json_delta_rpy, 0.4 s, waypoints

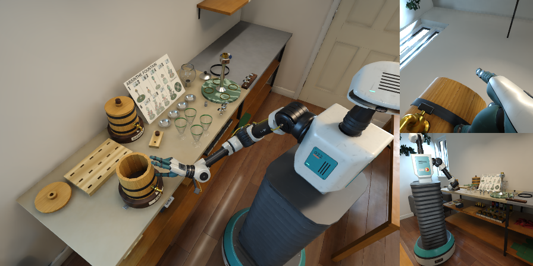R 480 -474 943, 80 -53 -27, 23 -16 96, 96, tips 14 28 126, 27 142 99, 4 154 102, -10 40 67, -22 39 60. Base. Camera 687 95 1857, -42 -53 -74, -80 60 3

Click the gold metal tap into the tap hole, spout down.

{"arm": {"position": {"x": -3.4, "y": 2.4, "z": -7.8}, "rotation": {"roll": -0.3, "pitch": -0.6, "yaw": -0.1}, "grip": 0.99, "thumb": {"thumb_x": 0.6, "thumb_y": 9.5, "thumb_z": -1.6}, "index": {"index_x": 0.2, "index_y": 2.6, "index_z": -3.7}, "middle": {"middle_x": 0.0, "middle_y": -0.6, "middle_z": -0.1}, "ring": {"ring_x": -0.1, "ring_y": 0.1, "ring_z": 0.3}, "little": {"little_x": 0.7, "little_y": -0.2, "little_z": -0.1}}}
